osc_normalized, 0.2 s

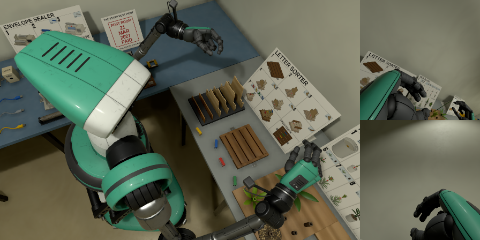R 522 -338 415, 76 57 -32, 48 -15 87, 19, tips 15 30 124, 23 64 125, 6 64 125, -10 40 66, -21 40 60. L 463 77 475, -3 -99 -12, -100 3 3, 19, tips 15 -30 124, 23 -64 125, 7 -64 125, -10 -40 66, -22 -39 59. Base. Camera 86 -406 1058, 21 44 -87, 89 -46 -2

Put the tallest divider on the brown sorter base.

[-0.155, -0.035, -0.428, 0.047, 0.492, 0.120, 0.62, 0.000, 0.000, 0.000, 0.000, 0.000, 0.000, 0.000, 0.000, 0.000, 0.000, 0.000, 0.000, 0.000, 0.000, 0.000, 0.000, 0.000, 0.000, 0.000, 0.000, 0.000, 0.62, 0.000, 0.000, 0.000, 0.000, 0.000, 0.000, 0.000, 0.000, 0.000, 0.000, 0.000, 0.000, 0.000, 0.000, 0.000, 0.000, 0.000, 0.000]
